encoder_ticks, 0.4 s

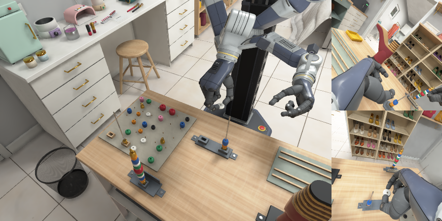R joints -53 49 22 79 -38 -88 52, 554 91 199, 13 28 -95, 91 -42 0, 7, tips 18 30 107, 18 61 109, 6 45 65, -10 42 57, -22 41 52. L joints 87 -39 -34 120 62 -58 -5, 445 236 172, 78 -60 -18, -61 -79 0, 21, tips 15 -21 125, 15 -72 125, 6 -44 74, -10 -40 66, -22 -39 60. Torso joints 556. Base. Camera 992 237 652, -55 -45 -71, -55 83 -9
1445,2608,2294,2950,1613,1045,2643,7,18,30,107,18,61,109,6,45,65,-10,42,57,-22,41,52,3039,1609,1662,3416,2753,1388,1995,21,15,-21,125,15,-72,125,6,-44,74,-10,-40,66,-22,-39,60,556,0,0,2048

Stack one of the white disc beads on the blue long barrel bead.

1438,2655,2278,2850,1595,1076,2700,0,17,33,105,19,56,106,6,45,65,-10,42,57,-21,40,52,3038,1609,1662,3417,2752,1387,1997,21,15,-21,125,15,-72,125,6,-44,74,-10,-40,66,-21,-39,60,556,0,0,2048
